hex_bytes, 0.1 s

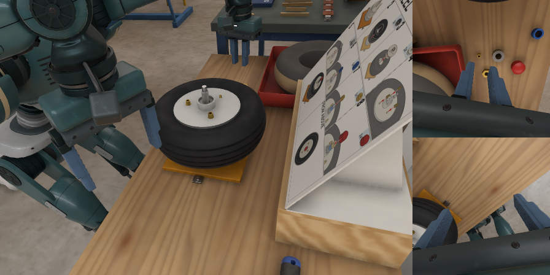R -145 273 287, 1 100 0, -74 1 -68, 97. L 59 383 775, 0 100 -1, -81 0 59, 22. Base. Camera 529, -7 65 76, 100 10 0

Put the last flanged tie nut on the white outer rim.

8008008008008008001E37BD7F08677E87F6729CC3800800800
